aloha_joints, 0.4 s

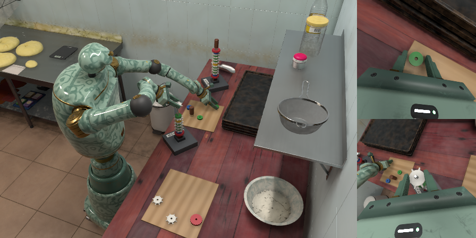R joints 120 7 -105 116 83 -88 -45, 464 64 1109, 71 20 -68, 21 -97 -7, 37. L joints 70 41 -92 52 67 -24 -141, 688 403 827, 70 1 -72, 1 -100 0, 47. Torso joints 346. Base. Camera 614 -1205 2120, -9 75 -66, 100 8 -4
[1.220, 0.718, -1.601, 0.901, 1.168, -0.417, -2.469, 0.42, 2.093, 0.121, -1.836, 2.027, 1.444, -1.539, -0.788, 0.34, 0.346, 0.000, 0.000, 0.000]

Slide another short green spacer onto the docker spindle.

[1.216, 0.721, -1.597, 0.909, 1.132, -0.416, -2.440, 0.28, 2.087, 0.091, -1.852, 2.001, 1.464, -1.551, -0.789, 0.31, 0.346, 0.000, 0.000, 0.000]
